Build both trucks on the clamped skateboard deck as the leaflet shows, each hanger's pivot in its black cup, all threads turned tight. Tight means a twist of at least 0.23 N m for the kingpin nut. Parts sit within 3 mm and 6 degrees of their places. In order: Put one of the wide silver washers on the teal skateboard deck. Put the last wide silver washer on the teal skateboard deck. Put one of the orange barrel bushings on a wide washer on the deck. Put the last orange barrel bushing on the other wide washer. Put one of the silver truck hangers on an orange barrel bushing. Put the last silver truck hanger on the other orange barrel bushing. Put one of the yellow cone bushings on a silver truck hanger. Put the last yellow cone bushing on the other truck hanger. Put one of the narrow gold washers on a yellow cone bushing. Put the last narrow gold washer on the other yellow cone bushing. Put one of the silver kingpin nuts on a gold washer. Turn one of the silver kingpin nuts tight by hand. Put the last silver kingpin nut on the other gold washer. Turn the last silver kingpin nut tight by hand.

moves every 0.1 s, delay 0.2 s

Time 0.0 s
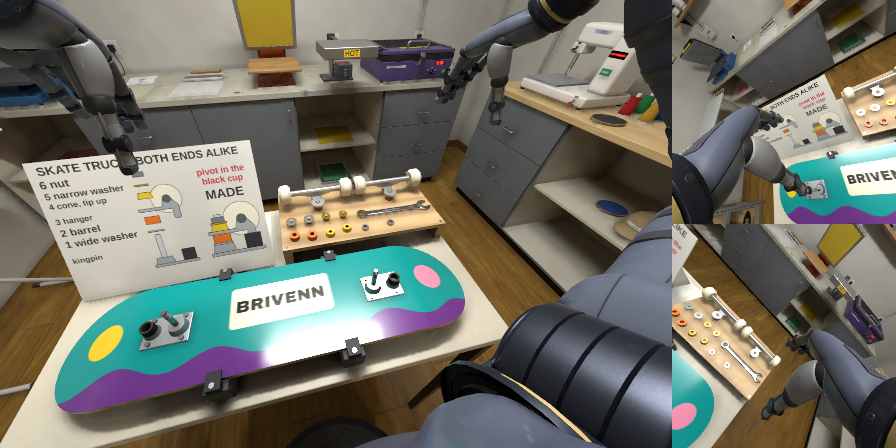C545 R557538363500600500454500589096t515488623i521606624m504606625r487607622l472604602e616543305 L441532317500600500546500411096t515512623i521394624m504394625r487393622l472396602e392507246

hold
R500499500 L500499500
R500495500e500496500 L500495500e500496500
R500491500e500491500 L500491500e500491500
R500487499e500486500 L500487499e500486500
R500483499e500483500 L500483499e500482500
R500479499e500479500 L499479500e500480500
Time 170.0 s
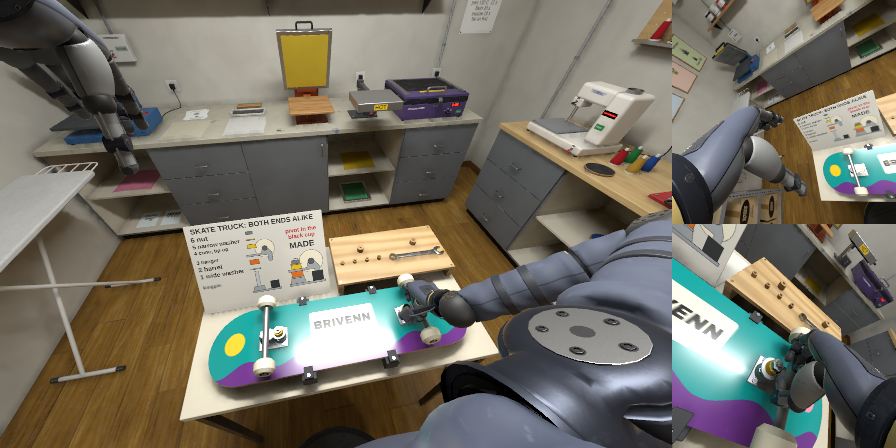C545 R554669337500600500482500598015t517526607i517568608m506543574r490540566l479539560e615565307 L441532317500600500546500411096t515512623i521394624m504394625r487393622l472396602e391507246

R495499479
R514500485
R524500499
R520501514
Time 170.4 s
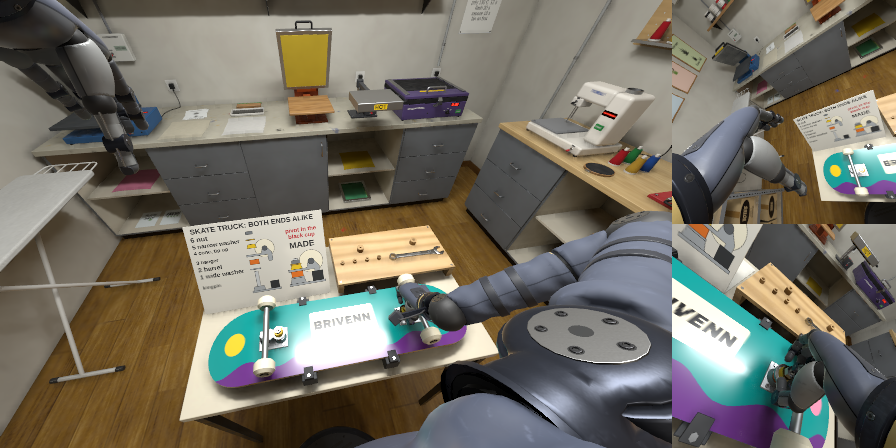C545 R551669331500600500482500598015t517526607i517568608m506543574r490540566l479539560e616566306 L441532317500600500546500411096t515512623i521394624m504394625r487393622l472396602e393507246

R504501521
R486500515
R476500501
R482499486
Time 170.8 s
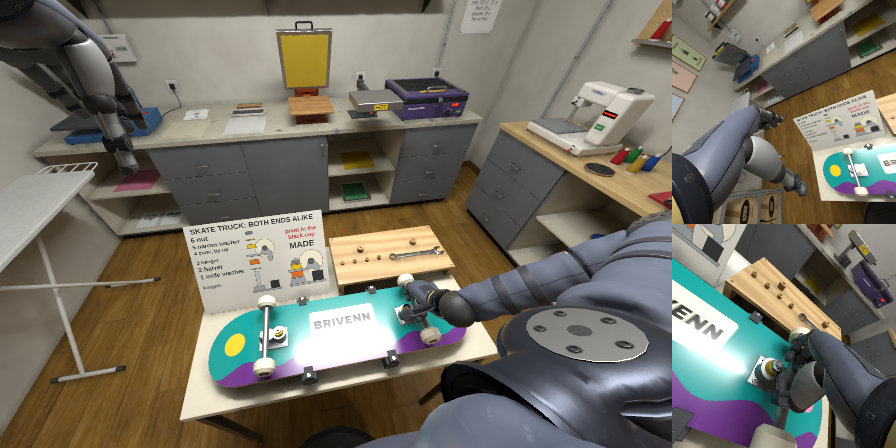C545 R554669337500600500482500598015t517526607i517568608m506543574r490540566l479539560e615565307 L441532317500600500546500411096t515512623i521394624m504394625r487393622l472396602e391507246

R494499478t505501500
R513500485
R523500500t500500499
R520501515
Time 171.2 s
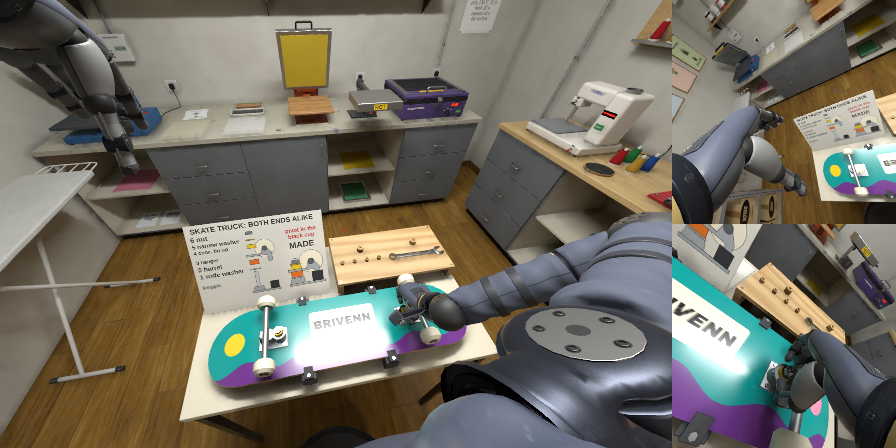C545 R550669331500600500482500598015t517526607i517568608m506543574r490540566l479539560e616566306 L441532317500600500546500411096t515512623i521394624m504394625r487393622l472396602e393507246

R505500521t499500500
R487499515
R477500502e489511513
R480499493500498501500t503501500e492505510
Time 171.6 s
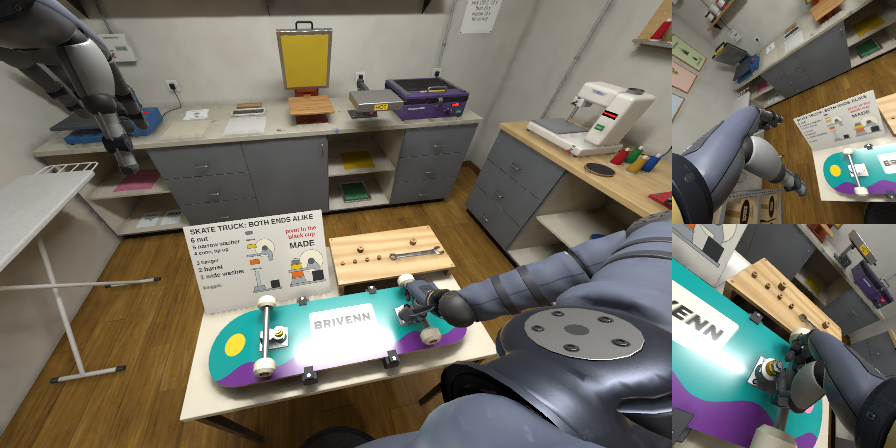C545 R554669337500600500482500598015t516525606i517568608m506543574r490540566l479539560e615565306 L441532317500600500546500411096t515512623i521394624m504394625r487393622l472396602e391507246

R489499491500494501500t506502499e499499502
R502500494500486499500
R509501497500478500500
R510500499500476501500t499500500
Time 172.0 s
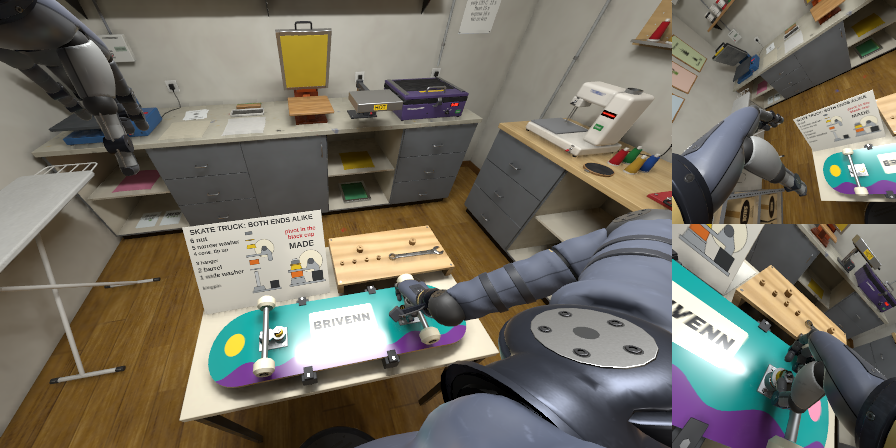C545 R549669334500600500475500597015t517525606i517568608m506543574r490540566l479539560e616565307 L441532317500600500546500411096t515512623i521394624m504394625r487393622l472396602e393507246

R507500499500479500500
R503499500500486500500
R500499501500492500500
hold
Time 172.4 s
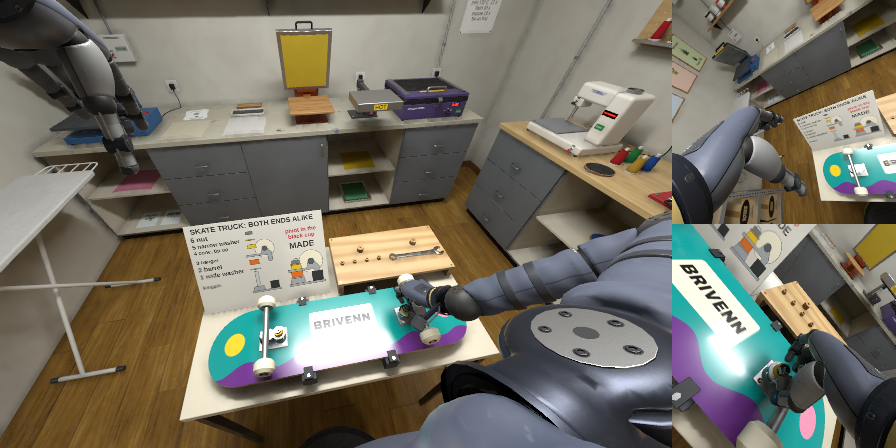C545 R552669334500600500446500584015t517526606i517568608m506543574r490540566l479539560e618561303 L441532317500600500546500411096t515512623i521394624m504394625r487393622l472396602e391507246

hold
hold
hold
Rt501505500i501495500
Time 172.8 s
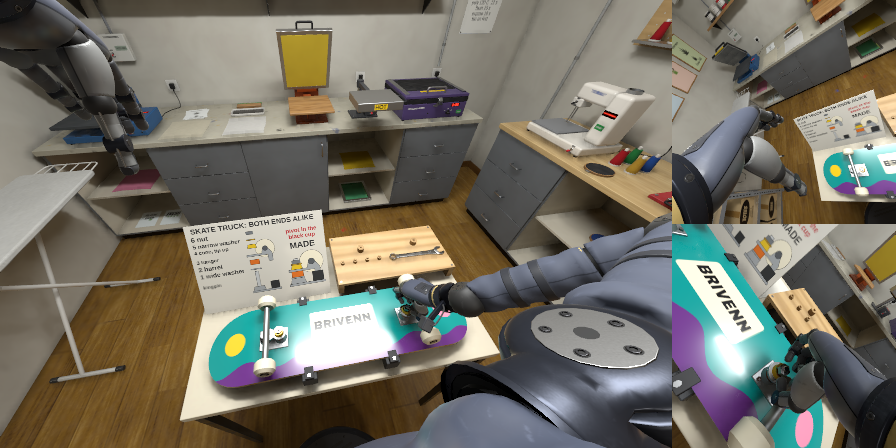C545 R552669334500600500442500581015t517526606i517568608m506543574r490540566l479539560e619561302 L441532317500600500546500411096t515512623i521394624m504394625r487393622l472396602e392507246

hold
Ri500495500
Rt500502500i500495500
Ri500495500
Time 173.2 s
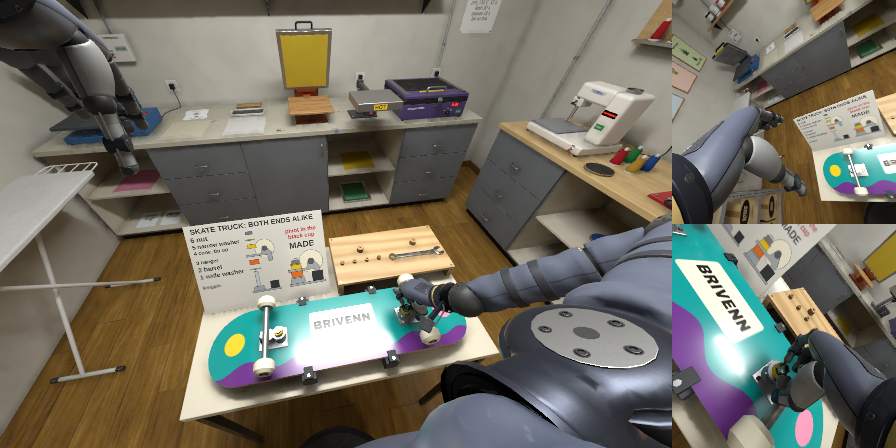C545 R552669334500600500442500581009t517530606i518563608m506543574r490540566l479539560e619561302 L441532317500600500546500411096t515512623i521394624m504394625r487393622l472396602e392507246

Rt500502500i500499500
Rt500503500
Rt500501500i500499499
Rt501509495i502488494m500500499r500500498l500500499
Rt502519489i504479487m500500497r500500497l500500497
Rt503525483i506474480
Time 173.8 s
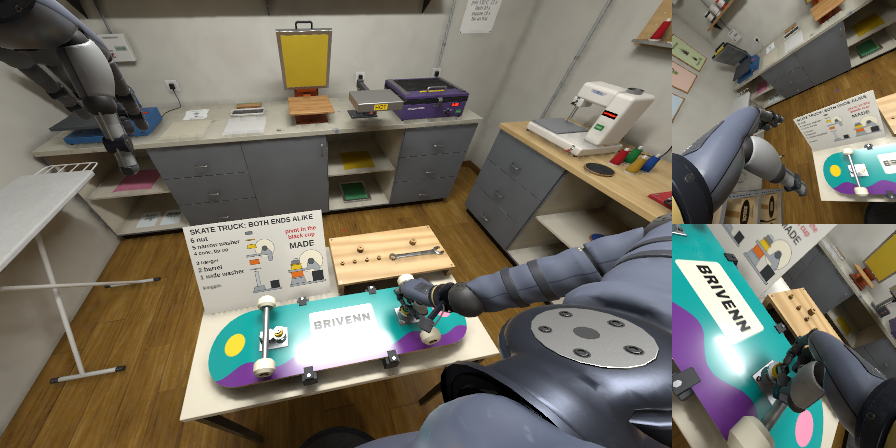C545 R552669334500600500442500581004t517533606i518561608m506543574r490540566l479539559e619561303 L441532317500600500546500411096t515512623i521394624m504394625r487393622l472396602e392507246

Rm500500497r500500497l501501497
Rt503526482i505473480m500500497r500500497
Ri506473480m500500497r500500497l501501498
Rm500500497r500500497l500500498
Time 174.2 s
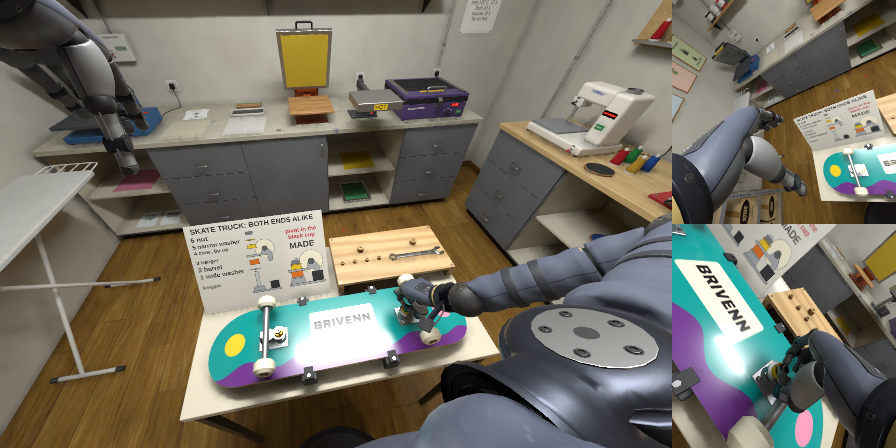C545 R552669334500600500442500581004t518533606i519561608m506543570r490540562l479540556e619561302 L441532317500600500546500411096t515512623i521394624m504394625r487393622l472396602e392507246

hold
Ri506473479m500500497r500501497l500500498
R500501500500505500500
R500501500500513500500m500500497l500501498
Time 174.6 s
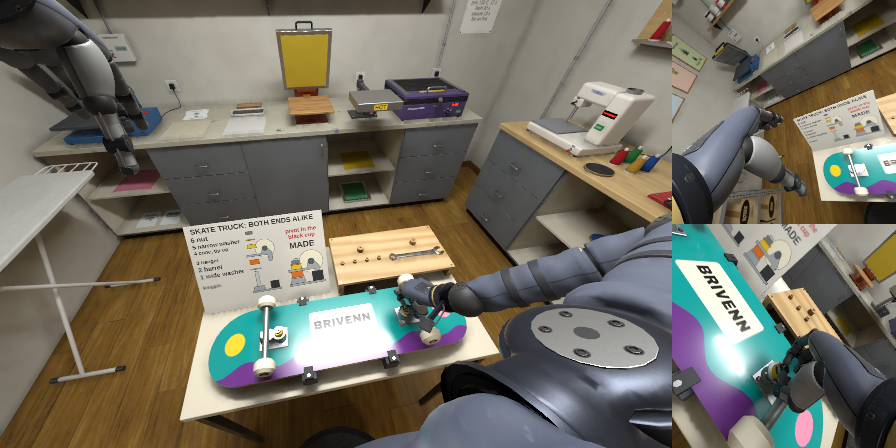C545 R552669334500600500442500581004t518534606i518561609m506543567r490540559l479540553e619561302 L441532317500600500546500411096t515512623i521394624m504394625r487393622l472396602e392507246

R500501499500521500500
R501501499500528500500m500501498r499501499
R501501499500532500500
R501501499500532500500
